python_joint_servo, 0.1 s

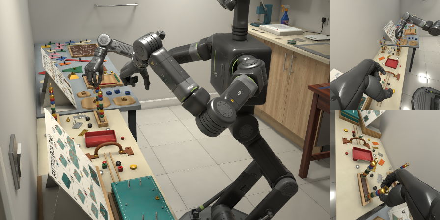R joints 65 30 -12 46 60 -93 -61, 609 -367 185, -1 0 -100, 58 81 0, 15, tips 15 31 124, 24 61 126, 7 62 126, -10 41 65, -21 39 59. L joints 74 52 -39 99 103 -91 15, 431 202 375, -27 -28 -92, -76 65 2, 29, tips 15 -16 124, 15 -78 125, 6 -44 74, -10 -41 66, -22 -39 59. Torso joints 345. Base. Camera 525 1438 826, -14 -90 -41, -99 15 1
right.servo_j([1.129, 0.529, -0.214, 0.794, 1.042, -1.625, -1.069])
right.gripper.move(0.015)
right.move_thumb(0.015, 0.031, 0.124)
right.move_index(0.024, 0.061, 0.126)
right.move_middle(0.007, 0.062, 0.126)
right.move_ring(-0.010, 0.041, 0.065)
right.move_little(-0.021, 0.039, 0.059)
left.servo_j([1.298, 0.910, -0.673, 1.733, 1.798, -1.593, 0.254])
left.gripper.move(0.029)
left.move_thumb(0.015, -0.016, 0.124)
left.move_index(0.015, -0.078, 0.125)
left.move_middle(0.006, -0.044, 0.074)
left.move_ring(-0.010, -0.041, 0.066)
left.move_little(-0.022, -0.039, 0.059)
torso.move(0.345)
base.move(0.000, 0.000, 0.000)

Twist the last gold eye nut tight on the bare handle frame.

right.servo_j([1.022, 0.551, -0.184, 0.997, 0.981, -1.564, -0.806])
right.gripper.move(0.000)
right.move_thumb(0.017, 0.044, 0.121)
right.move_index(0.023, 0.055, 0.123)
right.move_middle(0.006, 0.058, 0.123)
right.move_ring(-0.010, 0.041, 0.062)
right.move_little(-0.020, 0.040, 0.056)
left.servo_j([1.298, 0.911, -0.672, 1.734, 1.799, -1.593, 0.255])
left.gripper.move(0.030)
left.move_index(0.015, -0.077, 0.125)
left.move_middle(0.006, -0.043, 0.074)
left.move_ring(-0.010, -0.041, 0.065)
left.move_little(-0.021, -0.039, 0.059)
